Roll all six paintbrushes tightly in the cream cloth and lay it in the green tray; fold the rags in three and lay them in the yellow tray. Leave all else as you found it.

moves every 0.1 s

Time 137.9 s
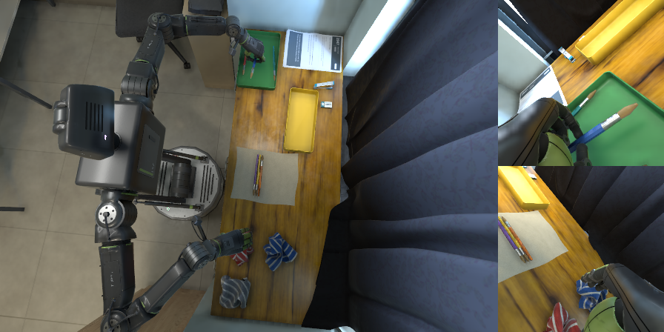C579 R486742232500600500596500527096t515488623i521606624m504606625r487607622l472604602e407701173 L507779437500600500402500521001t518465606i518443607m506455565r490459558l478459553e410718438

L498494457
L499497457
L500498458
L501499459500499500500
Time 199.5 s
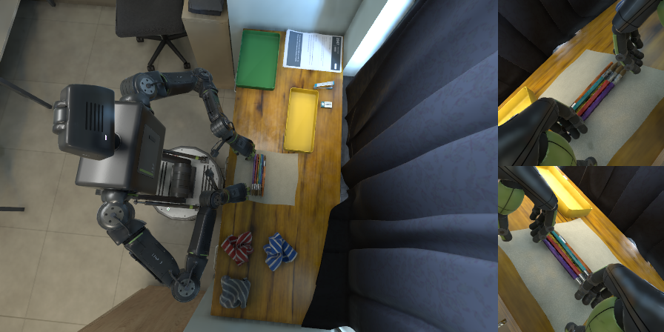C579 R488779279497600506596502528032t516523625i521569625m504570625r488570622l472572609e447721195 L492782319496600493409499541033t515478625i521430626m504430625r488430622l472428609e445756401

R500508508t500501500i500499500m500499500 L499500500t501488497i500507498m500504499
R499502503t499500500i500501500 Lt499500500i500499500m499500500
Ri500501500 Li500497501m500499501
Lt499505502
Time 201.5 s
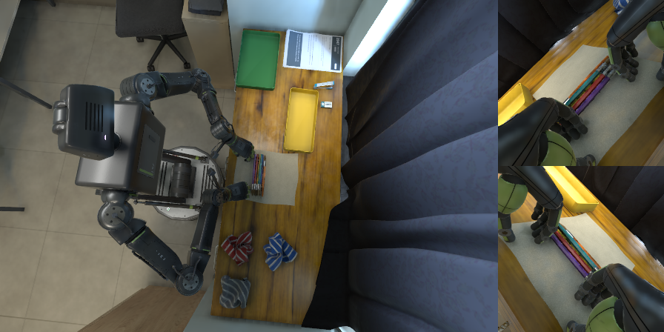C579 R488788281497600506596502528030t515524624i521569625m504569625r488570622l472572609e448726198 L491788318496600494409499541029t515475625i521431626m504431626r488430622l472428609e442757401

R500504500 L498505500
R500502500
L499500500
Rm500501500
hold
L499500500
R499500500m499501501 L499501500
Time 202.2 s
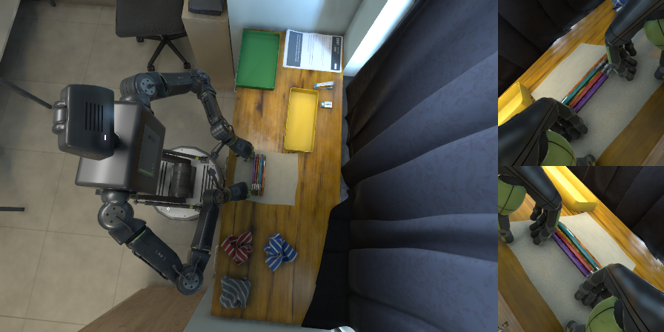C579 R489789281497600506596501528029t515524624i521569625m504569625r488570622l472572609e448726198 L491789318496600494409498541029t515475625i521431626m504431626r488430622l472428609e442758401

R499501500m499502501 L499501500
L499502500
hold
R499502500 L498502500
hold
Rm500502502 Lm499498501
Rm500503502
L499503500
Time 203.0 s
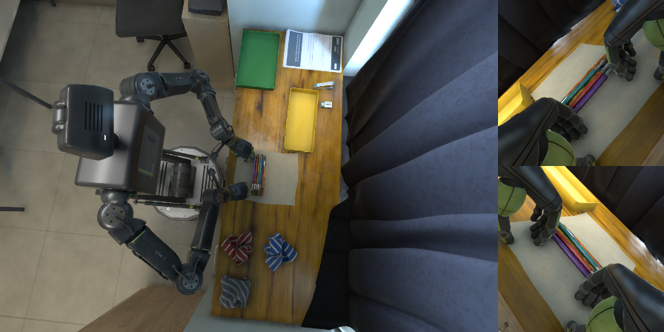C579 R489789281497600506596501528029t515524624i521569625m504568625r488570622l472572609e448727198 L491789318496600494409499541029t514475625i521431626m503432625r488430622l472428609e442758401

hold
L499502501t501501499m500498501
hold
Rm500504502
Lm501497501
Rm501504502
Lt500499501
Rt500501500m500502501r500495500l500495500 Lt500497501i500502500m500501501r500502500l500502500
R500501500t501507498i500497499m500499500r500494500l500494500 L500502500t500495499i500504499r500506500l500506500
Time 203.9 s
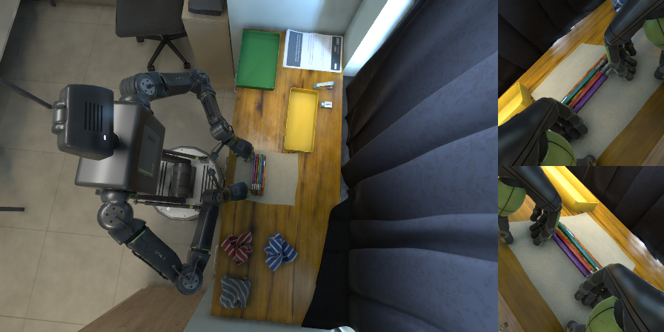C579 R489789281498600506596501528029t515525624i521569625m504569625r488569622l472571609e448727198 L491789318496600494409499541029t515476625i521431626m504431625r488431622l472429609e442758401

Rt501513497i500494499m500497500 Lt501486497i500509498m500504500r499507500l500507500
R501502501t502519495i500490498m500495499 L500502499t502479494i499512497m500506499r500506500l500506500
R501501501t501513496i500493498r500499500l500499500 L501502499m500505499r500503500
R501501501t501509497i500494498m500496499r500498500l500498500 Lt501489496i500507498m500505499r500503500l501503500
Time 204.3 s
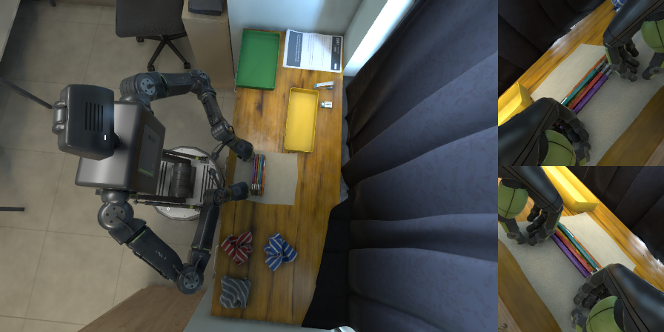C579 R489789281497600506596501528008t516540621i521561624m504565624r488564622l472566609e448727198 L491789318496600494409499541005t517459621i521442623m504436624r488438622l472436609e442758400

R499499500500500500500t500506499i500496499m500497500r500497500l500497500 L498499500500500500500t498511504i501495502m500498501
Lt499505502i500498501m500499501r500502500l500502500
Ri500497500m500497500r500497500l500498500 Lt500495499i500503500m500502500r500502500l500502500
Rt500504499i500496500m500497500r500497500l500497500 Lt501487495i499507498m500504499
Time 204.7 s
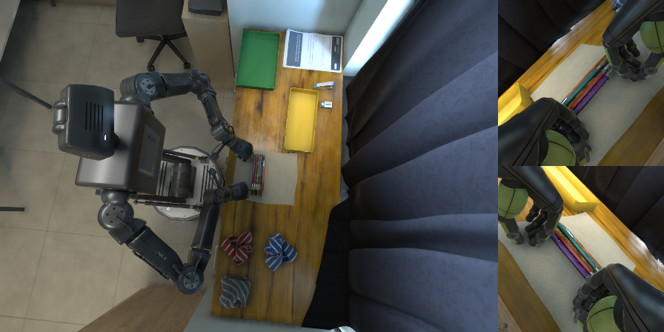C579 R489789281497600506596501528000t516546620i521558623m504561624r488561622l472563609e448727198 L491789318496600494409499541004t516459621i521442624m504438624r488440622l472439609e442758400

Ri500495499m500496499r500497500l500497500 Lt501489496i500506498r500502500
Rt499484505i500506502m500504502r500504500l500504500 Lt499515505i500493502m500497502r500495500l500495500
Rt499483505i500507502r500506500 Lt499517505i500492502m500495502r500494500l500494500
R498496499500500498500t499479504i500513502m500512502r500509500l500511500 L498496501500501497500t499521504i500487502m500489502r500488500l500489500
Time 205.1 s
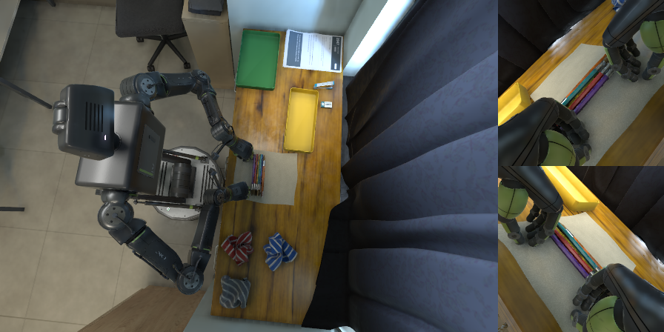C579 R489789281497600506596501528010t516536623i521561625m504561624r488562622l472564609e448726198 L491789318496600494409499541010t515464623i521439625m504439624r488438622l472436609e442758400

R496494498500499495500i500510501m500512502r500509500 L497493503500502494500i500490501m500488502
R495494499500499495500m500508500 L497493502499501495500m500493500
Ri500502500m500502500 Li500498500m500498500l500498500
Rm500499500 Lm500501500
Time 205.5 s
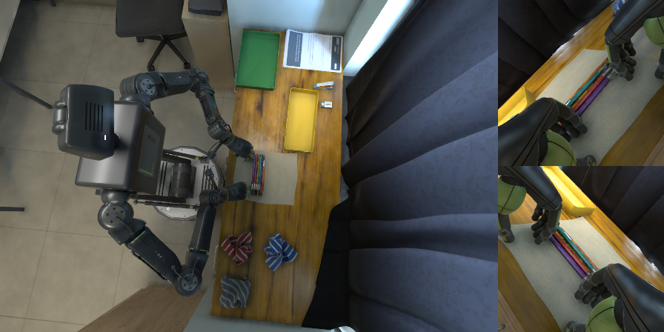C579 R488787281502600506596496529033t515524625i521571626m504572625r488571622l472572609e447727197 L490787318502600493409504542032t515476624i521430626m504429625r488429622l472428609e441758402

R500499500
L499499500
hold
hold
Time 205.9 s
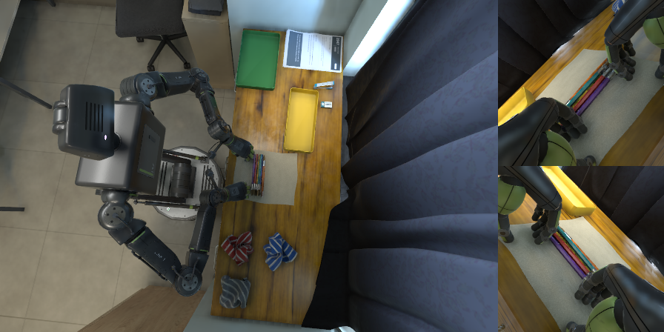C579 R488787281502600506596496529032t515523625i521571626m504571626r488571622l472572609e447727197 L490787318502600493409504542032t515477624i521430626m504430626r488429622l472427609e440758402

hold
R499502500 L499502501
R499504500 L499504501
L499504500
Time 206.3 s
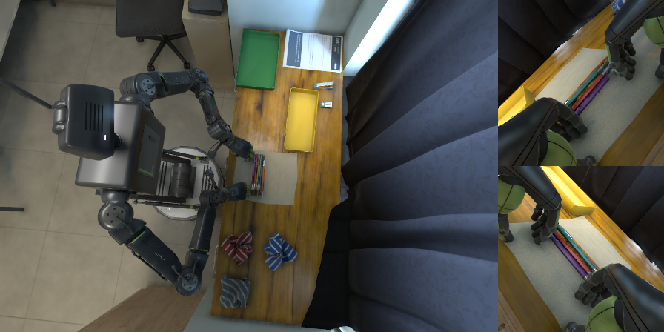C579 R488788281502600506596496529032t515523625i521571626m504571626r488571622l472572609e446727197 L490789319502600493409504542032t515477624i521430626m504430626r488429622l472427609e440758402

L499501500
hold
R499499500
hold
R499500500 L499501500
R499502500 L499502500
R499503500 L499502500
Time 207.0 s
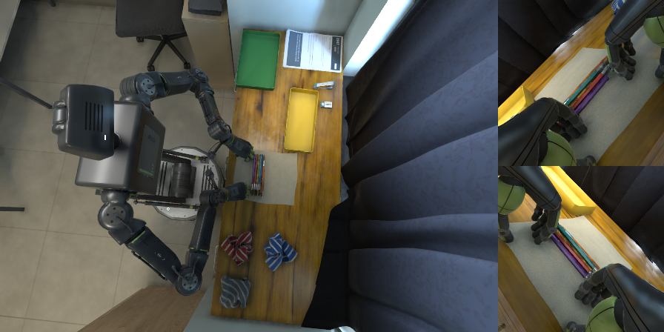C579 R488788281502600506596496529032t515523625i521571626m504571626r488571622l472572609e446727197 L490789319502600493409504542032t515477624i521430626m504430626r488429622l472427609e440758402

R499503500 L499503500t501500500
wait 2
Rt501499500
hold
Lt501501501
L500502500
hold
Lt502501500
L499503500
hold
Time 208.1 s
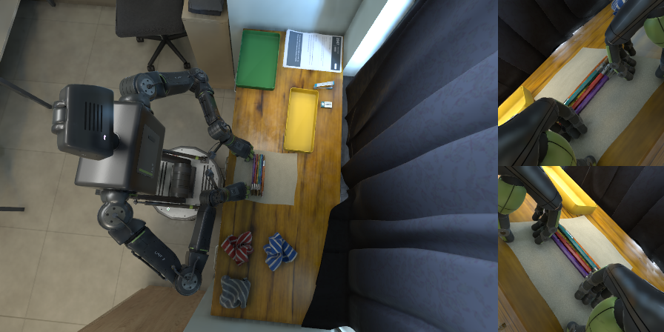C579 R488789281502600506596496529032t514523624i521571626m504571626r488571622l472572609e446727197 L490789319502600493409504542032t515477624i521430626m504430626r488429622l472427609e440758402

Rt502499501
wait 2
R499502500500500501500t502499500 L499503500501500501500
L500503500501501502500
R500503500500500501500
hold
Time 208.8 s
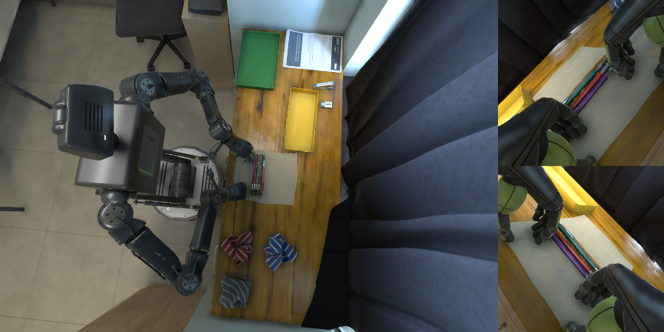C579 R488789281501600506596498529032t515523624i521571626m504570625r488571622l472572609e447727197 L490789319500600494410502543032t515477624i521430626m504430626r488429622l472427609e441758402

L499503500
hold
R499503500m499501500
hold
Lm499500500
Lm499500500
Lm499500499
hold
Rt501500500i500498500r500495500l501496500 Lt501501501i500501500r500503500l500503500
Rt500505499i500496499m501499500r500493500l501494500 Lt500496499i500503499m501502500r500507500l500506500
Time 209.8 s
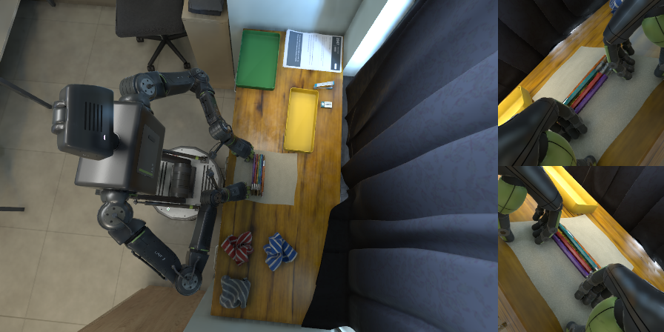C579 R488789281500600506596498529032t515523624i521570626m504570625r488570622l472571609e447727197 L490789319500600494410502543032t515477624i521430626m503430625r488430622l472428609e441758402

Rt501509499i500494499m501498500 Lt500498500i500502500r500502500l500501500
Lt500496499i500503499m501500500r500504500l500503500
R499503500t500506499m500498500 L499502500500499500500t500497500i500502500m500502500r500499500l501500500
Rt500504499i500498500m500497500r500498500l500498500 Li500501500m500500501r500503500l500504500
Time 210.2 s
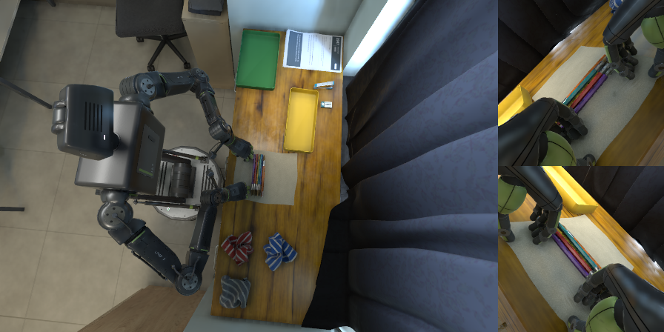C579 R488789281501600506596497529020t516531623i521564625m504569625r488564622l473566609e447727197 L490789319499600494410502543027t515475624i521433625m504431625r488434622l472432609e441758401

R499503500i500498500m500497500r500497500l500497500 L500502500t501494499i500502500m500502500
R499504499t500502500i500498500m500497500 Lt500499500i501500500m500499500r500503500l500503500
Rl500498500 Lt501495500i500502500m500501500r500502500
R498503499t500499501r500499500 L499503500t500494499i500503499m500502500r500502500l500501500
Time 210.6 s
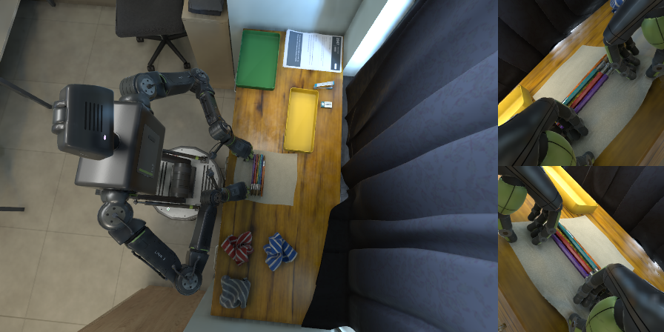C579 R488789281501600506596497529015t516534623i521562625m504566624r488561622l473563609e447727197 L490789319500600494409502542023t515471624i521434625m504432625r488437622l472435609e441758401

Rt499498501r500498500l500499500 Ll500501500
Rt499497501l500499500 Li500503499m500502499r500502500l500502500
Rt499499501m500498501l500498500 Li500502500m500502500
Ri500499500 L499503500t500498500
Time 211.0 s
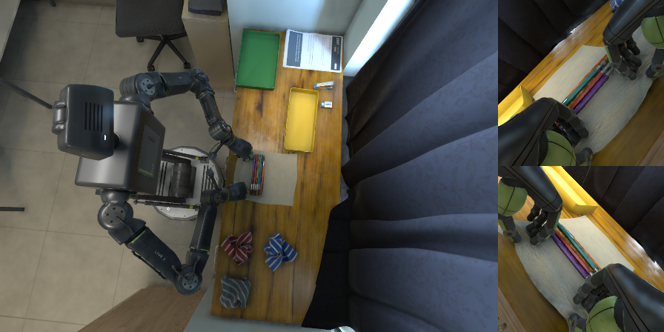C579 R488789281501600506596497529014t516534623i521562625m504565625r488560622l473561609e447727197 L490789318500600494409502542014t515466622i521438624m504435624r488439622l472437609e440758401

R498504499
Rm500498500r500498500l500499500 Lt500498500i500501500m500501500r500501500l500501500
Rt500501500i500498500l500499500 Lt500498500i500502500m500502500
R499503499t500503499i500497500m500498500 L499504500r500501500l500501500
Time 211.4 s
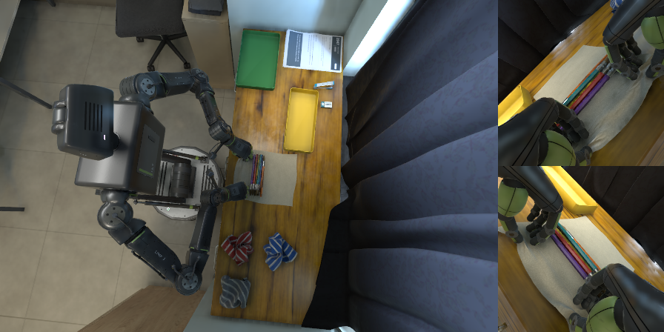C579 R488789281501600506596497529012t516535623i521560625m504563625r488558622l473560609e447727197 L490789318500600494409503542010t515464622i521440624m504436624r488440622l472438609e440758401

Rt500504499m500498500l500499500 Lr500501500l500501500
Ri500497499m500497500r500499500 Lt500499500i500501500m500501501r500502500l500502500
R499504499t500503499l500499500 Li500501500
Rr500499500l500499500 L499503501m500502501
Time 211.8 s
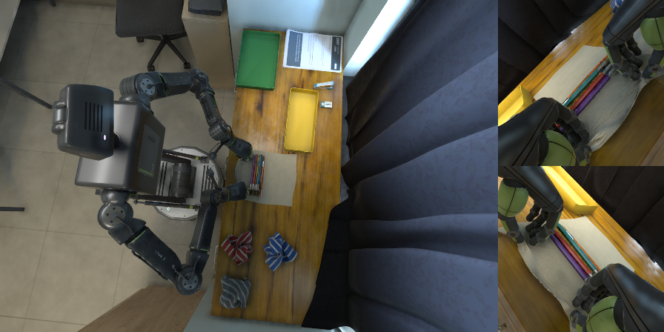C579 R488789281501600506596497529005t516539622i521557624m505561624r488557622l472559609e447728197 L491789318500600494409503542008t515463622i521441624m504438624r488442622l472440609e440758401

Lt500499500i500501500r500501500
Lt500498500i500501500l500501500
L498504501i500502500m500501500r500501500
Lm500501500r500501500l500501500
Lt500499500m500502500r500502500l500501500
Lt500499500i500501500l501501500
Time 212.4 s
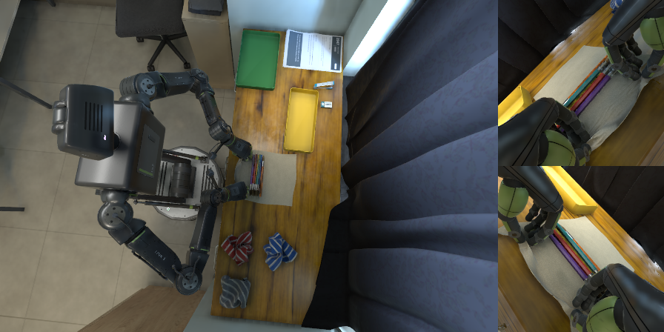C579 R488789281501600506596497529004t516540622i521557624m505561624r488557622l472559609e447728197 L491789318500600494410503542004t515460622i521443624m505440624r488444622l472441609e440758401

Ll501501500
R498504499 Lt500499500i500501500l500501500
Ll500501500
Li500501500m500502501r500501500
Lt500499500l500501500
Li500501500
Lt500498500i500502500r500501500l500501500
Lm500501500l500501500
Lm500502500r500501500l500501500
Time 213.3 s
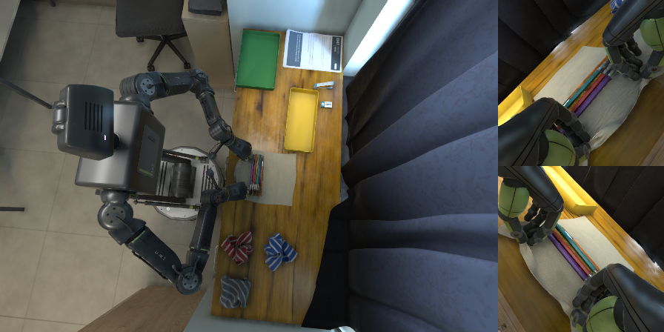C579 R489789281501600506596497529004t516540622i521557624m505561624r488557622l472559609e447728198 L491789318500600494410503542000t515459623i521445625m505442624r488446622l472444609e440758401

Lt500498499i500502499r500501500l500502500
Lr500501500
Rt500506498i500496499m500498500 Lt501492497i500505498m500503499r500501500
R498502498t501512496i500493498m500496499 L498503501t502486495i499508497m500505499
Rr500499500l500499500 L498502501t502486494
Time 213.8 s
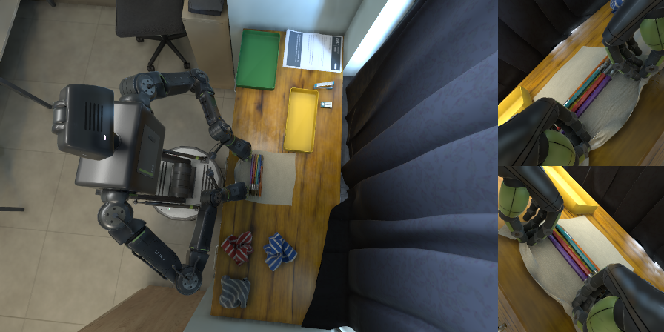C579 R488789281501600506596497529000t516546620i521554623m505559623r488557622l472558609e447728197 L490789318500600494409503542000t515456622i521445625m505445624r488447622l472446609e440758401

Rt501509496i500494498m500496499 L499501501
R498501499t501507497i499494498r500498500l500498500 Lt503487495i499510497m500503499r500501500
Rm500497500 L499501501t503488495
Ll500501500
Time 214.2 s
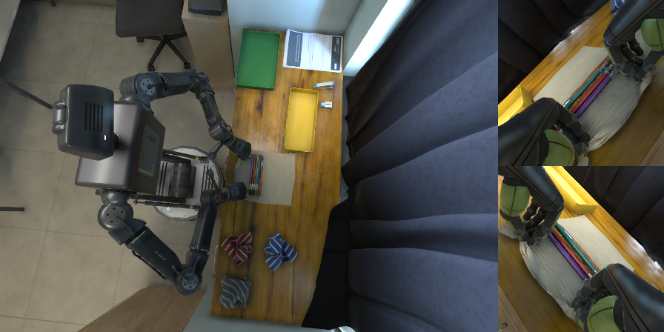C579 R488789281501600506596497529000t515548619i521554624m505556623r488555622l472557609e447728197 L490789318500600494409502542000t515453621i520446625m505445624r488448622l472446609e440758401

Rt502507498i500493498m500497500r500499500l500499500 Lt503487495i500511496m500504499r500501500l500502500
Rl500499500 L499501501
R499501499i500492497r500498500 Lr500501500
Rt503508497i499491497m500497499l500498500 Lr500501500
Rm500496499 Li498510496m500505498r500501500
Rt503509496r500499500
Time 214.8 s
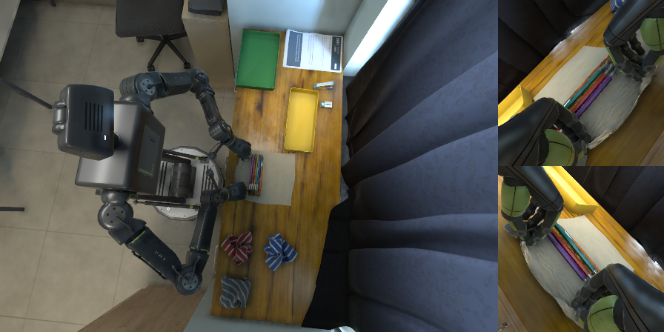C579 R488789281501600506596497529000t514548620i521554625m505555624r488552622l472554609e447727197 L490789318500600494409502542000t515451621i521446625m504446625r488450622l472448609e441758401

R500500499r500499500l500499500 L499500501r500501500
R500498499i499491496 L500498501l500501500
R501496499 L501496501i500511496
R501492499r500499500 L501493500
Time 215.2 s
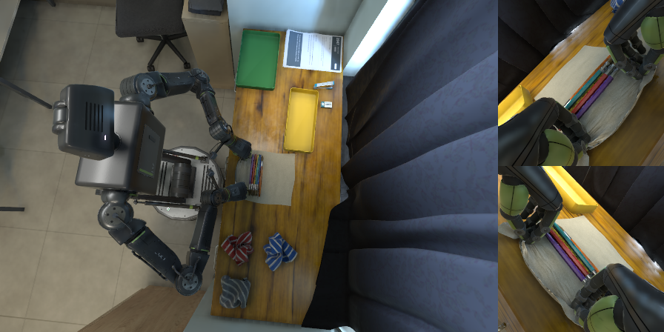C579 R489788281500600506596498529000t514548620i521554624m505554624r488552622l472553609e447727197 L491788319499600495409502542000t514451621i521446625m504447624r488451622l472449609e441758401

R501490500m500497499 L501490500t503490496
R501490500 L502489500
R502490500 L502490500
R501492500t501494504i500498501m500498501r500496500l500495500 L501492499t503489495i498511495r500501500
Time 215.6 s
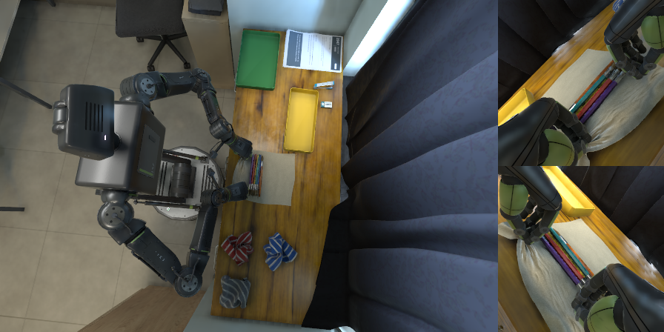C579 R489785281500600506596498529000t514548620i521554624m504554624r488551622l472553609e447725197 L492785319499600494409502542000t514451621i522447625m504447624r488451622l472449609e443757401

Rr499500500l500499500
Rt501496503i500496500m500497501
Rt501501500m500499500r500502500
R498499501i500497499m500501500r500502500l500503500
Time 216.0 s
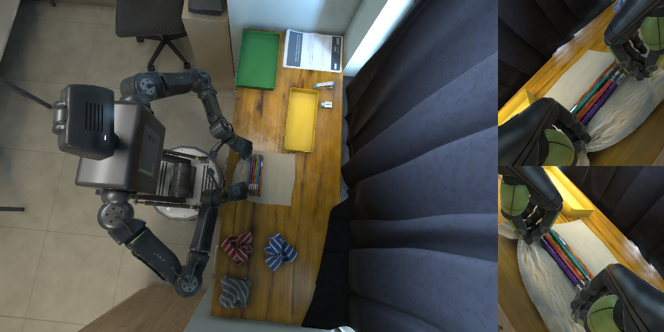C579 R490784281500600506596498529000t514543624i521553626m504552625r487551622l472552609e448724197 L492784318500600494409502542000t514451621i521447625m504447624r488451622l472449609e443757401

R495500502t501493500i500508500m500508500r500509501l498510501
R493501503500500499500t500480501i500516501m500519501r500521501l499520501
R495501502t500474501i501525501m500522500r500521500l501522500
R498500501i500517499
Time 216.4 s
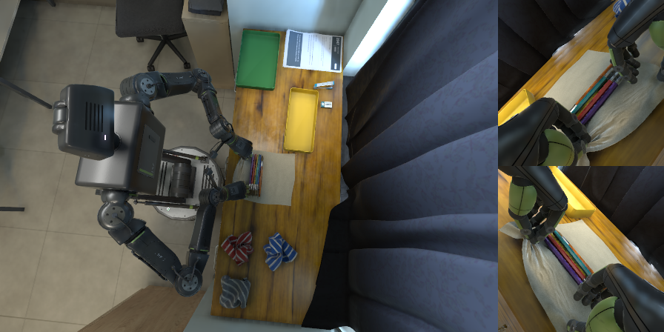C579 R488784282501600506596497529027t515526625i522568627m504569626r487569622l471571611e447725197 L492784318500600494409502542000t514451621i521447625m504447624r488451622l472449609e443757401

Ri499509499m500508500r500509499l502509499
Rm500503500
Ri500501500
hold
R499500500
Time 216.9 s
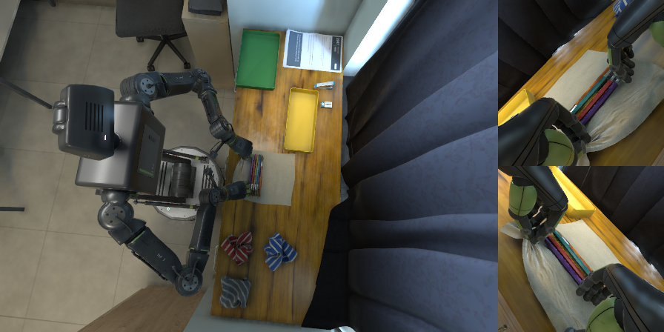C579 R488784282501600506596497529046t514516625i521577626m504577625r487577622l473579610e447725197 L492784318499600494409502542000t514451621i521447625m504447624r488451622l472449609e443757401

R499502500
R499504500
R499506500
R499507500
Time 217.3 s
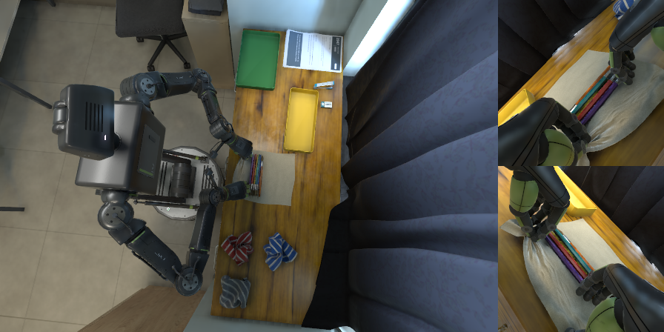C579 R488786282501600506596497529046t514516625i521577626m504577625r487578622l473579610e447726197 L492784318499600494409502542000t514451621i521447625m504447624r488451622l472449609e443757401

R499506500
R500504500
hold
hold
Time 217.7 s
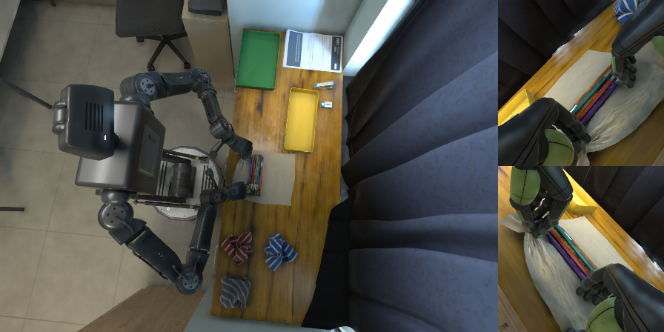C579 R488788282501600506596497529046t514516625i521577626m504577625r487578622l473579610e447728198 L492784318500600494409502542000t514451621i521447625m504447624r488451622l472449609e443757401

R499499500
R499500500t501501500
R499501500
R499502500
hold
R499503500
hold
R499502500
hold
hold
Rt502501500
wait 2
Rt501503500i500498500m500499500r500494500l500494500
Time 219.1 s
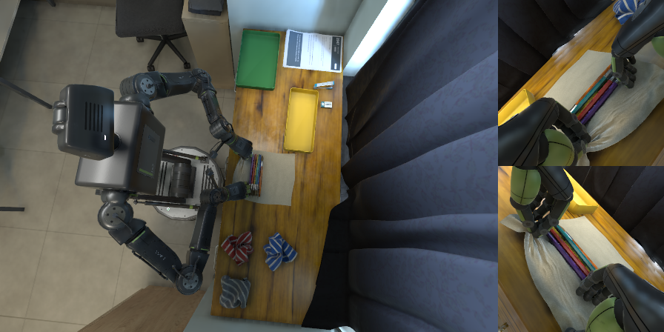C579 R488789282501600506596497529046t514516624i521577626m504577625r487577622l473579610e447728198 L492784318500600494409502542000t514451621i521447625m504447624r488451622l472449609e443757401

R500502500500500500500t501507499i500496499m500498499
R501502501500500501500t501512498i500494499m500497499
Rt501512498i500494499m500496499r500497500l500498500
R501502500t501509499l500498500
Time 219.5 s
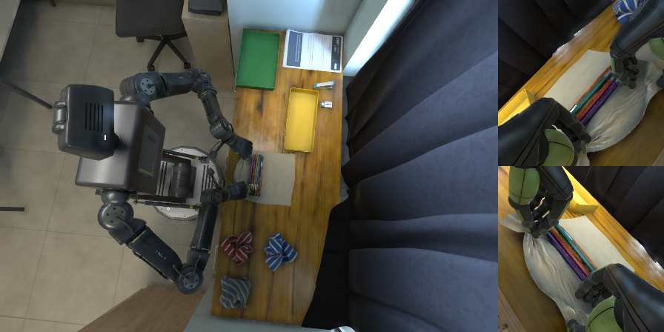C579 R489789282500600506596498529030t516527623i521570625m504574624r487571622l473573610e447727198 L492784318499600494409502542000t514451621i521447625m504447624r488451622l472449609e443757401

Rt500505500i500496500m500497501r500497500l500497500
R499501500t500504500i500497500m500497501r500497500l500497500
R499502500t500504500i500496500m500496501r500496500l500496500
R500503501t500504500i500496500m500496500r500496500l500496500
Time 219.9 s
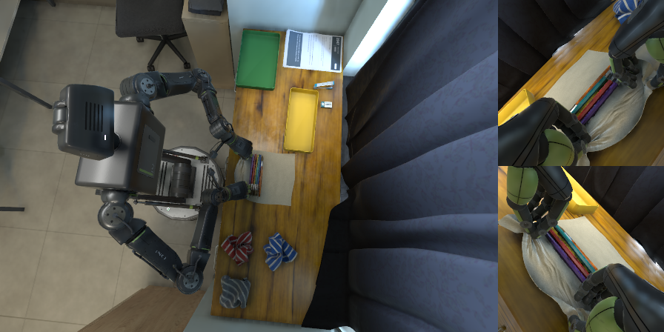C579 R489789282501600506596498529022t516531623i521567624m504570624r487568622l473570610e448728198 L492784318500600494409502542000t514451621i521447625m504447624r488451622l472449609e443757401

Rt500504499m500496500r500496500l500496500
R499502500t500504499i500497499m500496500r500497500l500497500
R499502500i500497499m500496500r500497500l500497500
R500502500t500502500
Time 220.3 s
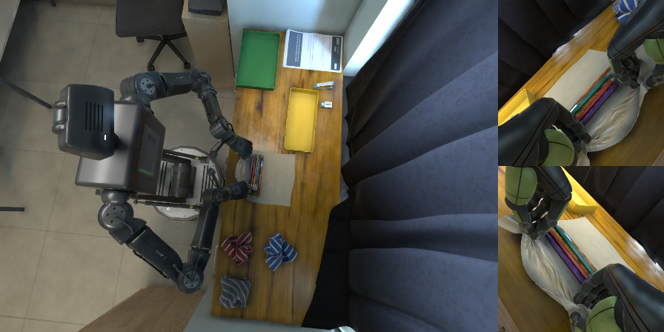C579 R490789282501600506596498529012t516536622i521562624m504565624r487563622l472565610e448728198 L492784318499600494409502542000t514451621i521447625m504447624r488451622l472449609e443757401

Rt500502500r500498500l500498500
R499503500i500498500m500499501
R500503500t500502500m500499501r500498500l500498500
Rm500498501
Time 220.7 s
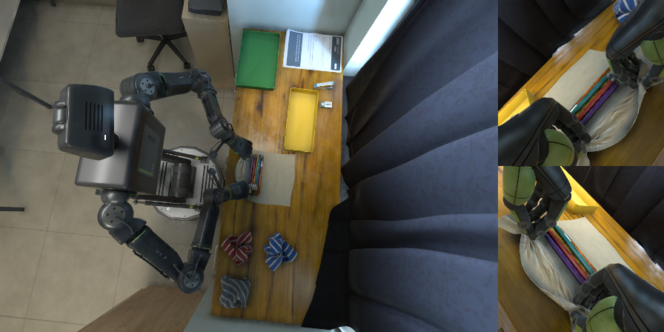C579 R490789282501600506596498529008t516538622i521560624m504563623r487561622l472563610e448728199 L492784318500600494409502542000t514451621i521447625m504447624r488451622l472449609e443757401

R500502500t500502500i500498500
Rr500498500l500498500
R499503501t500502499i500498500m500499501
R499503500t500502499i500498500m500499501r500498500l500498500
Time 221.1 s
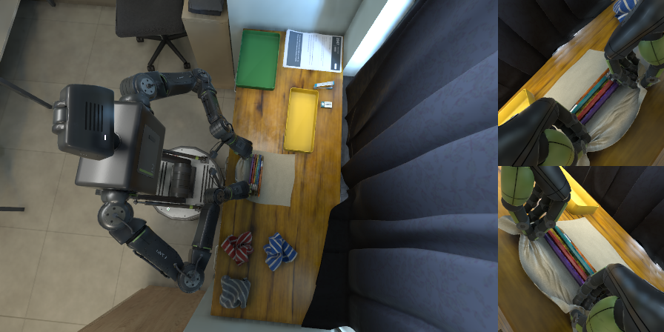C579 R491789283501600506596498529004t516540622i521558624m504560623r487559622l472561610e448728199 L492784318499600494409502542000t514451621i521447625m504447624r488451622l472449609e443757401

R499502500
R499502500t500502500r500499500
R500503500i500499500m500500501r500499500l500499500
hold
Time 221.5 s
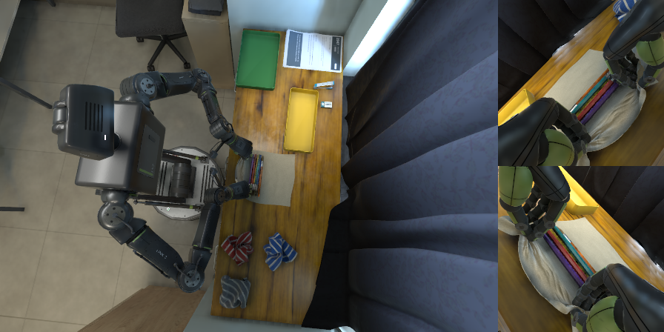C579 R492789283501600506596498529001t516541622i521556623m505558623r487557622l472559610e449728199 L492784318500600494409502542000t514451621i521447625m504447624r488451622l472449609e443757401

R499502500t500502500i500499500m500500501r500499500l500498500
Rr500499500
Rt500503499r500498500
R498503500i500498500m500500501
hold
Rl500499500
R498503500m500500501
hold
Rt500508498i499496499m500499501
R498502500t501513495i499494498m500498500r500499500
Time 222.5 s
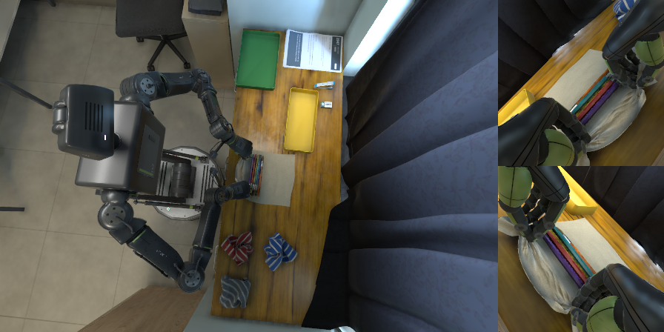C579 R492789283501600506596498529000t516541622i521555624m505556623r487555622l472557610e449728199 L492784318500600494409502542000t514451621i521447625m504447624r488451622l472449609e443757401

R498501500i499493498m500497500l500499500
R498501499t501514494i500492497r500498500
Rm500497499l500498500
Ri500491497
hold
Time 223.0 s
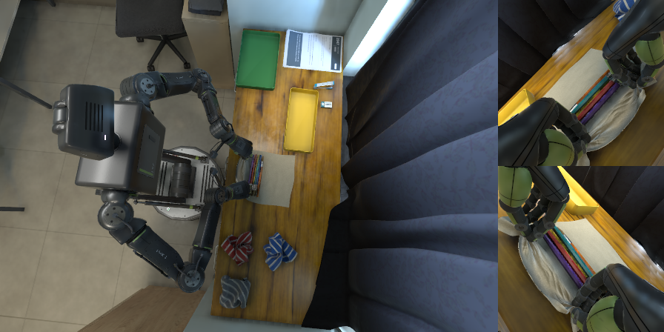C579 R492789283500600506596498529000t516542622i521556624m505555623r487553622l472555610e449727199 L492784318499600494409502542000t514451621i521447625m504447624r488451622l472449609e443757401

R498500500
Rr500499500
Rt502514495
hold
R499500500m500497499 L500498500
R500498499i499490496l501499500 L501497500
R501495499t502514494i499489496m500496499r500499500 L502495500
